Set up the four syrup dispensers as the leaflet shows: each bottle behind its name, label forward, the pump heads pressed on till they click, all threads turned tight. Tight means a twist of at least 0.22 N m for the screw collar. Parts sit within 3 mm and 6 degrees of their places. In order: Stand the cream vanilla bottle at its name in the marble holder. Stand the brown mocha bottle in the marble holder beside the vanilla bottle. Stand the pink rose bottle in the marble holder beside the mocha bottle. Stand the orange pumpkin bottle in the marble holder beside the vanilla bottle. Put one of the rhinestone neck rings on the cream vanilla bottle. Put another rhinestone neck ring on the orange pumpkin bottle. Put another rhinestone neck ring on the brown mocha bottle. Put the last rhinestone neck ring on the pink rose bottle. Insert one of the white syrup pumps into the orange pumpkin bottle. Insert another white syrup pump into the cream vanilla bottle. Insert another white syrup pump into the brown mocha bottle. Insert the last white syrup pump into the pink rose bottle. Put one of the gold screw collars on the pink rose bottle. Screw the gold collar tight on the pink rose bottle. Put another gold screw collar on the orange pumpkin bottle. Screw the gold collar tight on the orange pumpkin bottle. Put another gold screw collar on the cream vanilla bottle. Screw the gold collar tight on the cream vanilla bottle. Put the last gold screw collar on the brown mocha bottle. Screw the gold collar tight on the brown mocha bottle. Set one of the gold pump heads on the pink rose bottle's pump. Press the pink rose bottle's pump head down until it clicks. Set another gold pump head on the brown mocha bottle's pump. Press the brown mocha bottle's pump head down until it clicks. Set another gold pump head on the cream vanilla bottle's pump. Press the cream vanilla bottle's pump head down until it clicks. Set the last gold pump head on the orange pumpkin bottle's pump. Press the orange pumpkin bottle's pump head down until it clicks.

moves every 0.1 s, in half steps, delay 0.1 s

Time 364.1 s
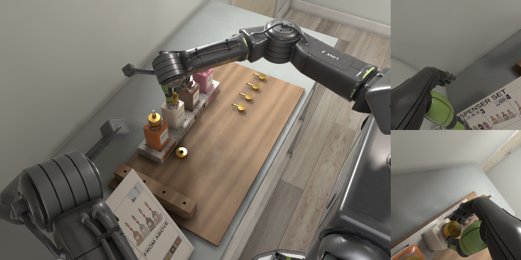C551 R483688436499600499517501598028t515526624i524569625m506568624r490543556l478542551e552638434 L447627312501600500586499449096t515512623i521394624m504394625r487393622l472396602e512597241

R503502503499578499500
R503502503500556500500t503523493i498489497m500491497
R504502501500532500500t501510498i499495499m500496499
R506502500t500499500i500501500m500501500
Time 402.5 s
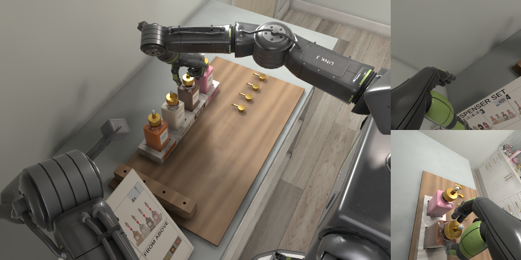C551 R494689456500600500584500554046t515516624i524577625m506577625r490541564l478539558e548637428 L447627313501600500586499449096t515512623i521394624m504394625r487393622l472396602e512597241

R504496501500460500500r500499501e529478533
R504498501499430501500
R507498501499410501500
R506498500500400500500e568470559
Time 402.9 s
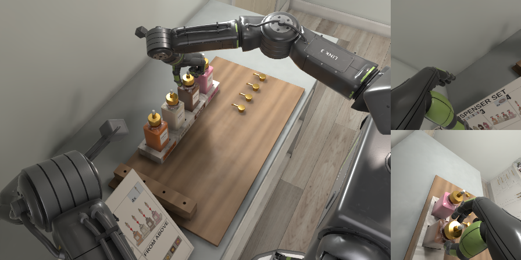C551 R494688456500600500565500576046t515516624i524577625m506577625r490540566l479539560e554633435 L447627312501600500586499449096t515512623i521394624m504394625r487393622l472396602e512597240

R504498498500398500500
R504498498499398501500
R503498500499398501500e583492549
R503498500499398501500
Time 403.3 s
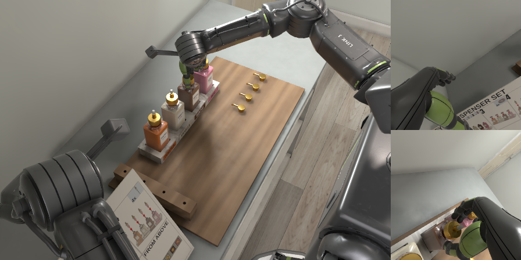C551 R495688456500600500493500600046t515516624i524577625m506577625r490540566l479539560e571628448 L447627313501600500586499449096t515512623i521394624m504394625r487393622l472396602e512597240

R503498500499398501500
R504498501499400501500e573512531
R504498501499408501500
R503496500499416501500e540508513
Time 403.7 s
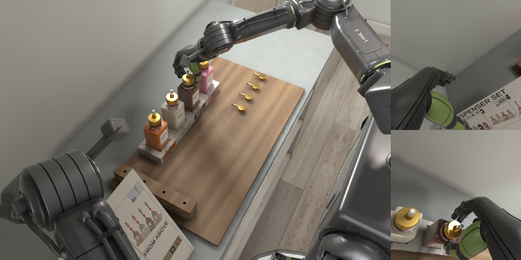C551 R495688456501600500425500566046t515516624i524577625m506577625r490540566l479539560e588629457 L447627313501600500586499449096t515512623i521394624m504394625r487393622l472396602e512597241

R501496501499422501500
R500496503499428501500
R501498501499430501500
R501496501499426501500e490546502
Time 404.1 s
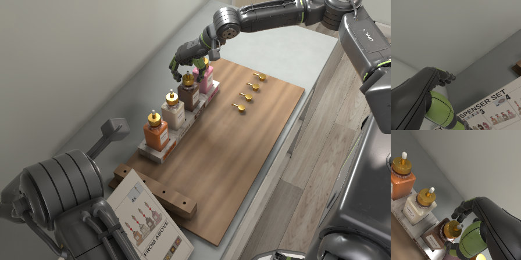C551 R495688456501600500401501511046t515516624i524577625m506577625r490540566l479539560e595632459 L447627313501600500586499449096t515512623i521394624m504394625r487393622l472396602e512597241

R501496501499424501500e472564498
R503498500501420501500e454564490 Le499500501
R504500501501410501500
R503500500500406500500t500508500i500493500m500492500
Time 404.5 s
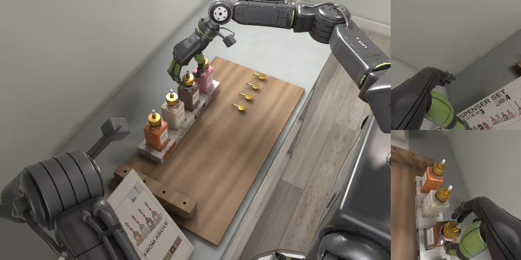C551 R495688456500600500411500455046t515516624i524577625m506577625r490540566l479539560e589644458 L447627313501600500586499449096t515512623i521394624m504394625r487393622l472396602e512597241

R500498500500414500500t500512500i500489500m500488500
R501498499500432500500t500511500i500489500m500488500
R503496500501464501500t501500500i500501500m500501500
Rt501510497i499498499m500499498r500501498l500500498
